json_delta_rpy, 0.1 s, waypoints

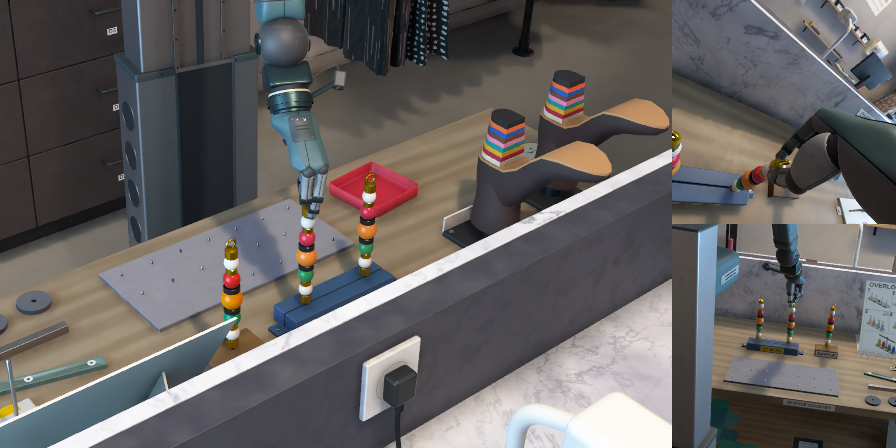R 653 -140 197, 0 1 -100, 96 -27 0, 4, tips 15 33 124, 16 59 125, 7 45 63. Base. Camera 1838 -828 1048, -72 44 -54, 50 86 4

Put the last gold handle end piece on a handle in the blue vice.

{"arm": {"position": {"x": 0.5, "y": -0.1, "z": -1.4}, "rotation": {"roll": 4.9, "pitch": -1.3, "yaw": -7.6}, "grip": 0.00, "thumb": {"thumb_x": 1.7, "thumb_y": 11.1, "thumb_z": -3.2}, "index": {"index_x": 1.2, "index_y": -9.6, "index_z": -3.2}, "middle": {"middle_x": 0.0, "middle_y": 0.0, "middle_z": -0.1}}, "base": {"forward": 0.0, "left": 0.0, "turn_left": 0.1}}
